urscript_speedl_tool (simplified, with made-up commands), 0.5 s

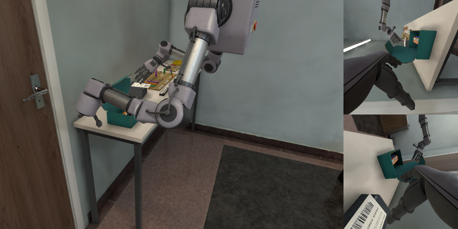R -159 484 1416, -66 75 0, -12 -11 -99, 96, tips 15 -12 123, 26 104 125, 5 106 125, -16 106 122, -40 102 103. L -335 468 948, -61 60 53, -49 24 -84, 96, tips 15 12 123, 26 -104 125, 5 -106 125, -16 -106 122, -39 -99 105. Base. Camera 624, 2 45 89, 100 -5 0

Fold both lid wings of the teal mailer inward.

right: speedl(in_tool([-0.094, 0.001, 0.061, 0.03, -0.43, -0.03]), a=5)
right: rq_move(0)
right: set_thumb([0.000, 0.000, 0.000])
right: set_index([0.000, 0.000, 0.000])
right: set_middle([0.000, 0.000, 0.000])
right: set_ring([0.000, 0.000, 0.000])
right: set_little([0.000, 0.000, 0.000])
left: speedl(in_tool([-0.026, 0.017, 0.046, -0.24, -0.11, 0.15]), a=5)
left: rq_move(1)
left: set_thumb([0.000, 0.000, 0.000])
left: set_index([0.000, 0.000, 0.000])
left: set_middle([0.000, 0.000, 0.000])
left: set_ring([0.000, 0.000, 0.000])
left: set_little([0.000, 0.000, 0.000])
set_base([0.000, 0.000, 0.000])
